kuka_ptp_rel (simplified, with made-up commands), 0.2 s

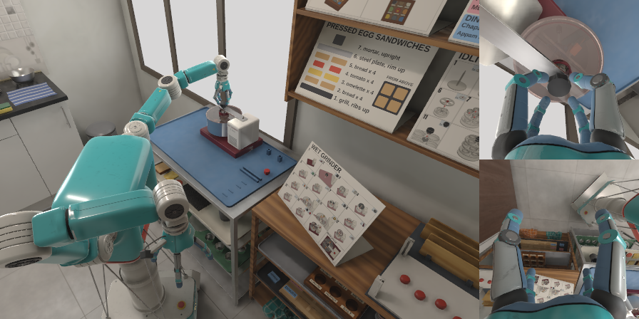R joints 12 147 8 108 -31 87 110, 315 -366 336, 0 0 -100, 0 100 0, 126, tips 0 -73 123, 72 0 123, 0 72 123, -72 0 123. L joints 87 92 -75 51 -81 102 -166, 423 682 230, 1 1 -100, -82 -57 -1, 47, tips 0 30 123, 30 0 123, 0 -30 123, -30 0 123. Torso joints 359. Base. Camera 443 -835 1035, 4 78 -63, 100 -5 0

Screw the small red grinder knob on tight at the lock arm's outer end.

L: PTP_REL {A1 2.52, A2 -1.65, A3 0.75, A4 1.05, A5 -0.98, A6 2.24, A7 9.30}
L: GRIP(47.4)
